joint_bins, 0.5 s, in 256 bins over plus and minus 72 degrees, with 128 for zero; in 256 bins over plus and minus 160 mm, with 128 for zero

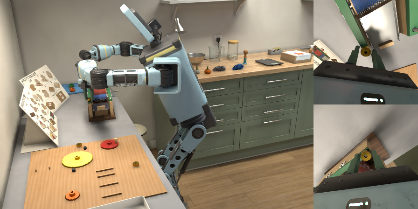R joints 118 38 -96 71 -86 88 45, 611 -287 971, 0 0 -100, -21 -98 0, 37. L joints 115 12 -89 80 -90 91 -46, 531 23 970, 0 1 -100, -92 40 0, 37. Torso joints 433. Base. Camera 20 1848 1620, 4 -93 -36, -100 -3 -4

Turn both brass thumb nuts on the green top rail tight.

126 128 131 129 126 130 28 86 129 128 127 128 130 127 227 86 127 128 128 128
